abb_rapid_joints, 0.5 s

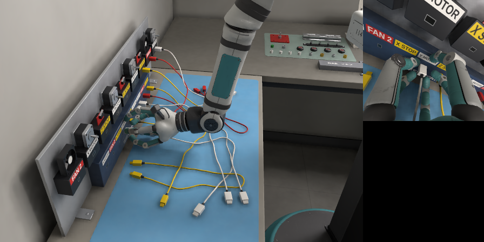R joints 7 82 87 11 -62 112, 763 -134 56, 91 -30 -28, -39 -83 -40, 35, tips 0 -26 147, 33 -12 148, 15 21 146, -9 24 144, -25 -6 146. Torso joints 896. Camera 722 709 688, -10 -80 -59, -99 14 -1
MoveAbsJ [7.3,81.6,86.6,11.5,-62.4,112.4], vmax, fine, tool0;
g_MoveTo 35.3;
Set_thumb [0.0,-25.9,146.6];
Set_index [33.2,-11.6,148.3];
Set_middle [14.6,21.2,146.1];
Set_ring [-9.2,23.5,144.2];
Set_little [-25.0,-5.6,146.3];
Set_torso [895.9];

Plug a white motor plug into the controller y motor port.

MoveAbsJ [7.1,80.8,88.5,11.5,-63.5,112.7], vmax, fine, tool0;
g_MoveTo 42.0;
Set_thumb [0.0,-28.5,146.7];
Set_index [28.3,-9.6,146.4];
Set_middle [16.7,23.3,146.5];
Set_ring [-16.8,23.4,146.6];
Set_little [-27.2,-8.5,146.5];
